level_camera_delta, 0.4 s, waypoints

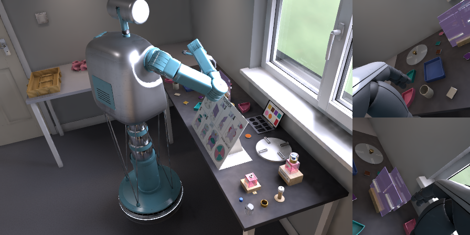R 113 796 1547, 0 100 0, 70 0 71, 96, tips 15 -12 123, 21 106 124, 4 106 125. L -187 852 1761, 0 100 0, -70 0 -71, 96, tips 15 12 123, 21 -106 124, 4 -106 125. Base. Camera 1844, -5 58 81, 100 8 0

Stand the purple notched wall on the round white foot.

R500500500500500500500 L500500500500500500500 B513534510
